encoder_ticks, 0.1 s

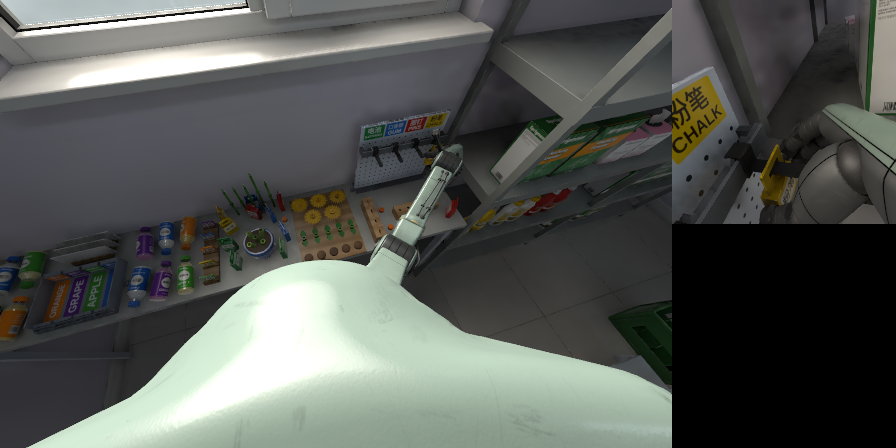R joints 42 38 66 4 -47 56, 737 -509 1033, 73 11 -68, 13 -99 -1, 47, tips 20 23 149, 31 89 150, 8 89 150, -14 50 70. Torso joints 716. Base. Camera 96 -10 1679, 50 -7 -87, -14 -99 0
2523,2477,2801,2098,1508,2689,47,20,23,149,31,89,150,8,89,150,-14,50,70,716,0,0,2048

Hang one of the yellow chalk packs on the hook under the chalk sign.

2513,2496,2768,2085,1525,2703,32,20,26,149,31,87,150,8,87,150,-14,49,74,716,0,0,2048
